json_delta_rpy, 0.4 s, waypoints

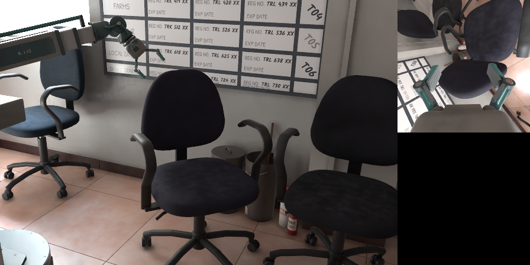R 557 -447 953, 27 -60 -75, -51 57 -64, 96. Base. Camera -912 -1296 1282, 86 38 -34, 41 -91 1

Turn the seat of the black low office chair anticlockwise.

{"arm": {"position": {"x": 0.0, "y": -0.7, "z": -0.2}, "rotation": {"roll": 0.1, "pitch": 0.0, "yaw": 0.0}}, "base": {"forward": 0.0, "left": -89.3, "turn_left": 0.0}}
